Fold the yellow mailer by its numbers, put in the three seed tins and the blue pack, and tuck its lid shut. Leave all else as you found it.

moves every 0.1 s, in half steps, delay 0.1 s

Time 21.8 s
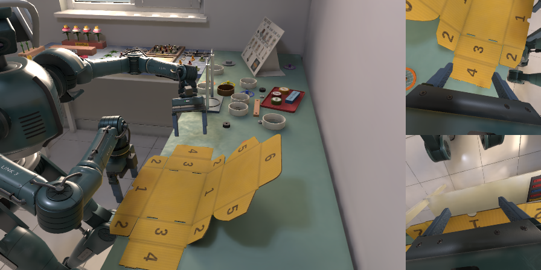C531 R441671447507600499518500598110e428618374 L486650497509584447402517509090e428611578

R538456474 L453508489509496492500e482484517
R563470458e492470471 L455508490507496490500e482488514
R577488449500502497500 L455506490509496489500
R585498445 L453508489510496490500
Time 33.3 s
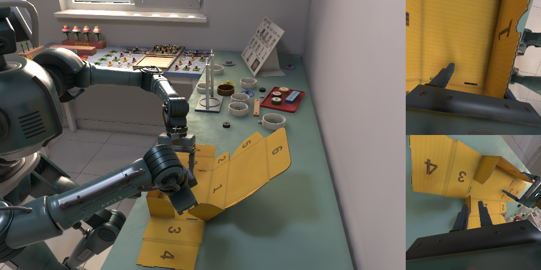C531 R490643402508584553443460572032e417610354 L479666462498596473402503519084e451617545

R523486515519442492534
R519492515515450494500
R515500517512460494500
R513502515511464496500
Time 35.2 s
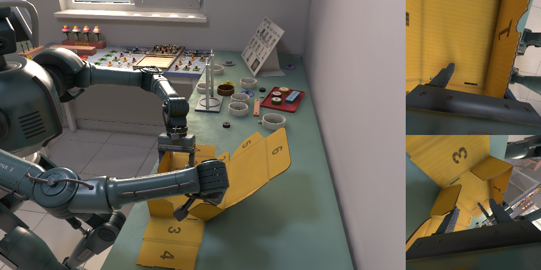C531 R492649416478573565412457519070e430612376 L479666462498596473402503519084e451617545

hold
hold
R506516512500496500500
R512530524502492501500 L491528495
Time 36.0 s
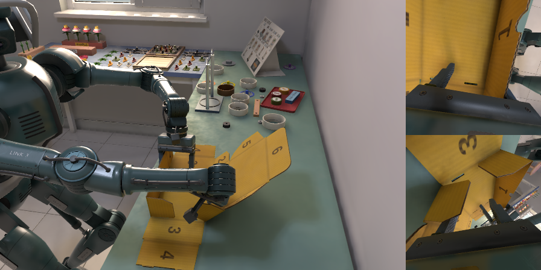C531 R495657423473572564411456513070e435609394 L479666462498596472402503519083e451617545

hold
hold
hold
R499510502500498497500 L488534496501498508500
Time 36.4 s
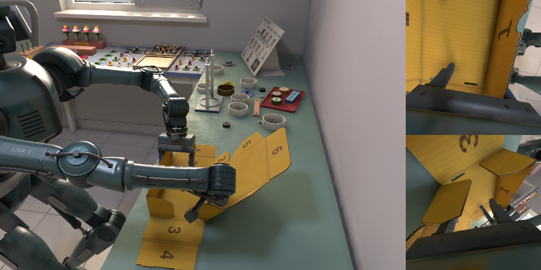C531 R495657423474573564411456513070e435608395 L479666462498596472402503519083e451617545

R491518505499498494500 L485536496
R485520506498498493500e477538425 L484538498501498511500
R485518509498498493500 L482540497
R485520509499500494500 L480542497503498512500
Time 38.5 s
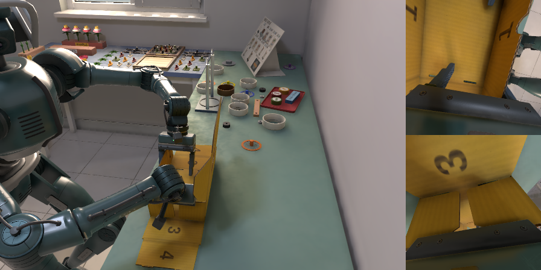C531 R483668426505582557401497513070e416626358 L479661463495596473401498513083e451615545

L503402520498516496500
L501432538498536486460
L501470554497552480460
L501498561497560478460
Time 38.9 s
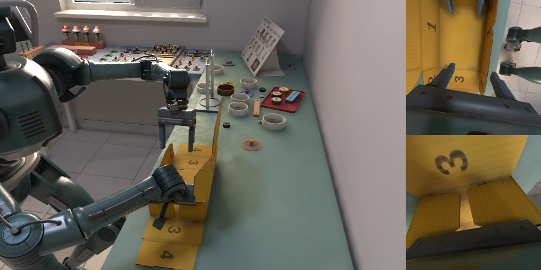C531 R483668426505582557401497513070e416626358 L479645469497596472405506531077e451609549

L503512565497562475460
L503512565495562474460
L502510567495562474460
L500510566498564473460
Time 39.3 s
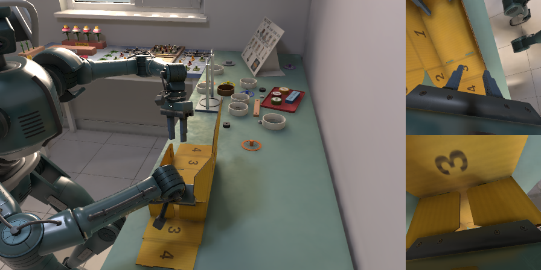C531 R483668426505582557401497513070e416626358 L479646484503595470432524569041e443609562

L496514560498564473463
L488522551497562475500
L462542526501562473500
L438560492504560472500
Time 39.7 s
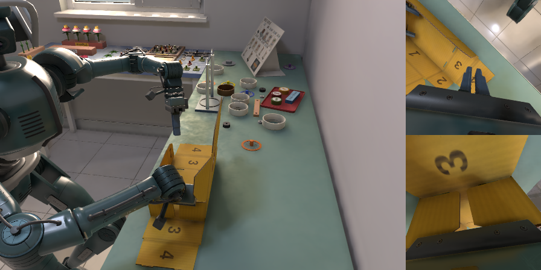C531 R483668426505582557401497513070e416626358 L476650496508594465477535591005e432610574

L445558447503544480500e502516497
L471544422501528488500
L514524443502514494500
L548510477
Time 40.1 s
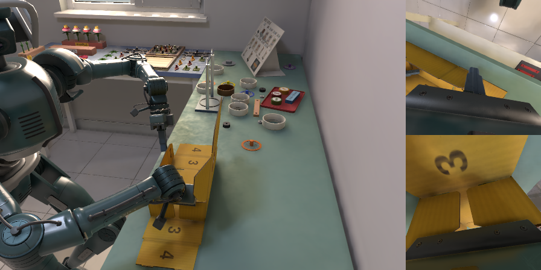C531 R483668426505582557401497513070e416626358 L467660485510593465511534593000e432614574

L562502482501502506500
L562500469500504513500
L550502448502504514500
R496530499504498508500 L536502434503504515500
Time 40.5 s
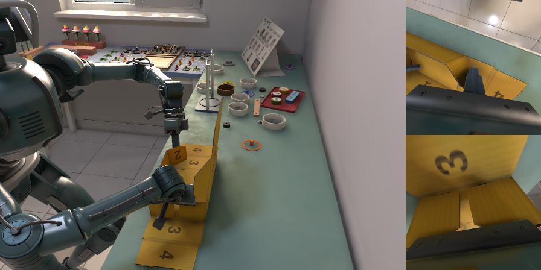C531 R483668426505582557401497514070e416626358 L480660478502594465511534593000e443616561

L514502433502504514500
L495502438501504511500
L477506447
L467510457500500503500
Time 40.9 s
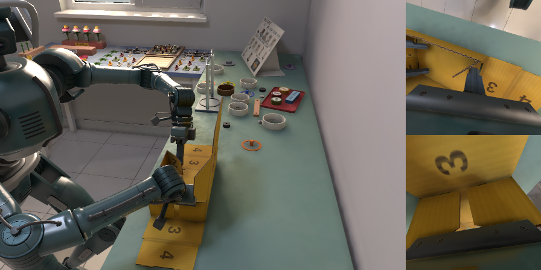C531 R483668426505582558401497513070e416626358 L480660466494594467511534594000e449617550

L465510470499500502500
L469508481
L479506491
L494504501
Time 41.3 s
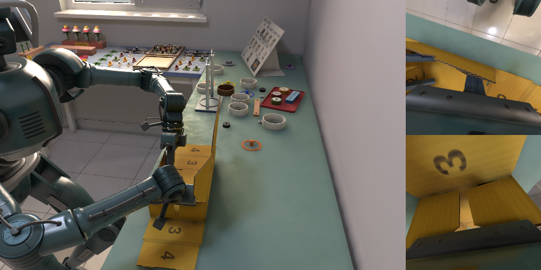C531 R482668426504582557401496512070e416626358 L473662460494594466510534593000e450619547

L527498518497500498500
L555492537489496494500
L560494566479494491500
L553498591470492492500
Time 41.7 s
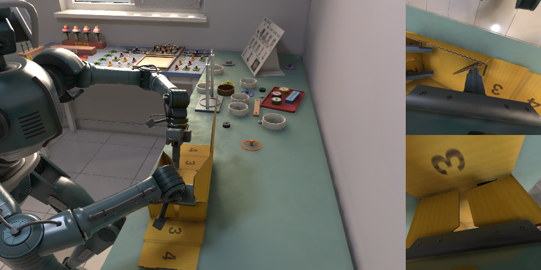C531 R482668426504582558401496513070e416626358 L481660468498591458510542590000e446619555

L564500594469492494500
L579500584470494497500
L591500575470496500500e480508520
L598502563470496500500e498510496
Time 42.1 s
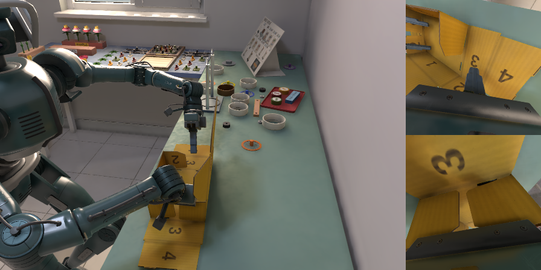C531 R482668426504582558401496513070e416626358 L497660488503579438507562578000e437621567

L608510527468490496500e517524468
L608520485469486491500e534532443
L574518436476488492500
L525510411488490493500
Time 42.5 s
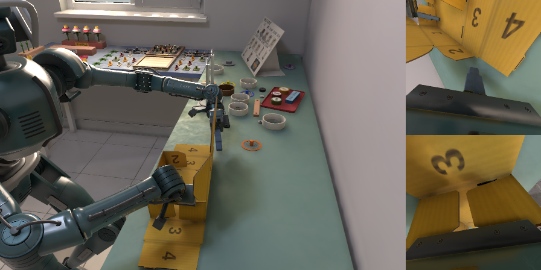C531 R482668426504582558401496513070e415626358 L516662489511564424505576564000e440625560

L470504441500490493500
L430500486510490490500
L420496499519492489500
L425498483525496491500
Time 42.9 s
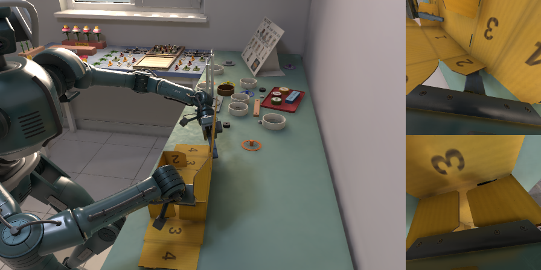C531 R482668426504582558401496513070e416626358 L506661480522566428506573568000e436625565

L439502461532498492500
L451506445539500492500
L473508436543500493500
L493510437547500491500
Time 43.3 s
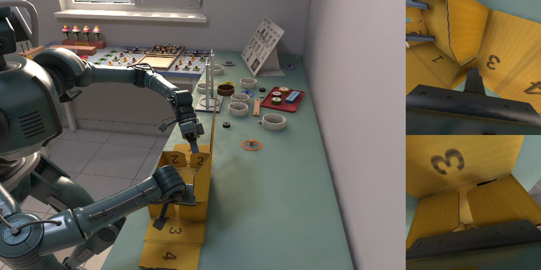C531 R482668426504582558401496512070e416626358 L495662469528581449509551586000e442620560

L511510443546500493500
L523508450540500493500
L529506462528502496500
L531504473516502499500
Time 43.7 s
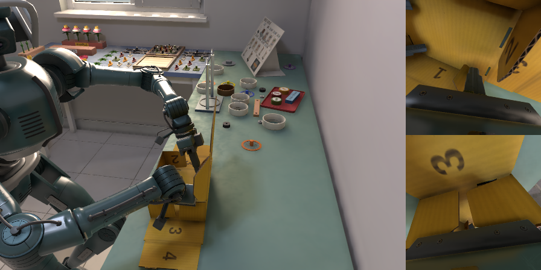C531 R482668426504582558401496512070e416626358 L499663458532591474511523597000e453616541

L524504485
L511504496
L483498522501500498500
L459490550503500500500
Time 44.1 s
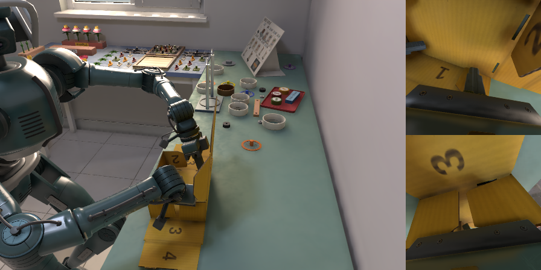C531 R483668426504582558401496513070e416626358 L500663458532592477512520597000e453615539

L462478562506500502500
L480470565506500505500
L497482583508500509500
L508496602513502513500
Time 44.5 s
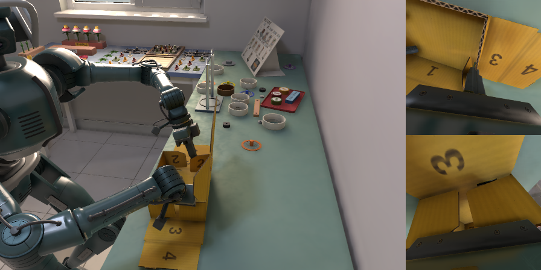C531 R482668426504582558401496513070e416626358 L494658474530594482511516598000e449612552

L511502610515502514500
L513504611515502514500
L513504611515502514500
L512508605516502512500
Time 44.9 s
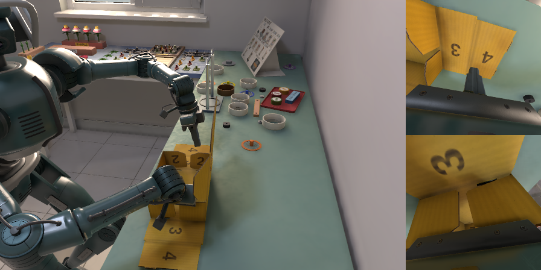C531 R482668426504582558401496513070e416626358 L495658495521597490512508599000e444610561

L508526585513500510500
L505544562510500507500
L503548532
L503540510
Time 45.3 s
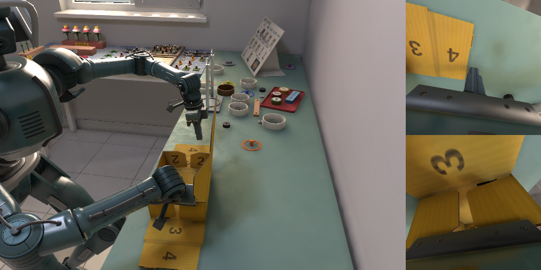C531 R482668426504582558401496513070e416626358 L496665513515599498512500599000e438610568

L501532498502500501500
L501524498
L501526498
hold
hold
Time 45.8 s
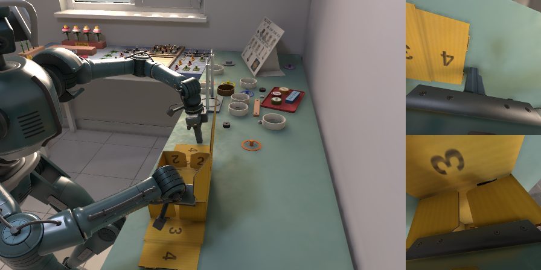C531 R482668426504582558401496513070e416626358 L496667513515599498512500599000e438611568

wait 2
L488522493499496502500
L477518487499492502500
L474518478
L481518473498500506500
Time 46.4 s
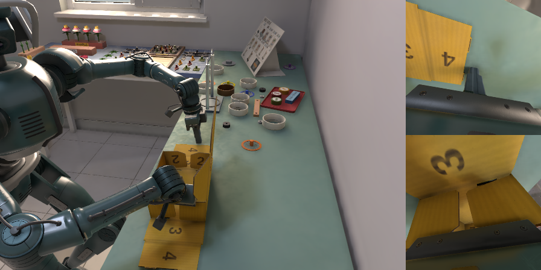C531 R482668426504582558401496513070e416626358 L495667512517599499508500600000e438611568

L487516475480502507500
L489512479458500508500
L492504481440500509500
L493496482428498508500
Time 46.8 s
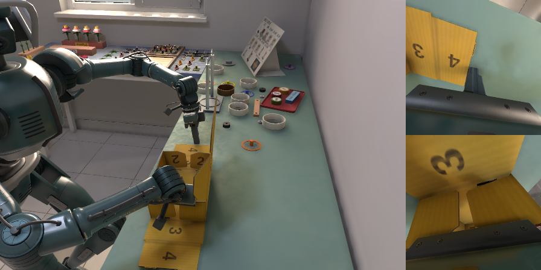C531 R482668426504582558401496513070e416626358 L493666510514596474508525597000e432613574

L498486483423490509500
L501480483425482513500
L501484478436482514500
L500492470453488512500e488510506
